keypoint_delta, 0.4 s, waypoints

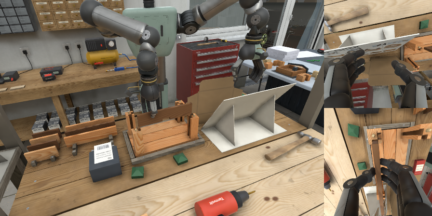R -61 417 658, 0 100 6, -34 -6 94, 6, tips 0 -12 144, 23 11 146, 0 12 146, -23 12 146. L 354 308 755, 0 100 0, -99 0 -10, 64, tips 0 42 145, 23 -40 147, 0 -40 147, -23 -40 147. Base. Camera 1498, -2 51 86, 100 4 0

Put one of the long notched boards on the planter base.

R501510500497499505501500494t500523489i500487494m500486493r500485493 L500500500501500500501500500t500500500i500500500m500500500r500500500 B500500500
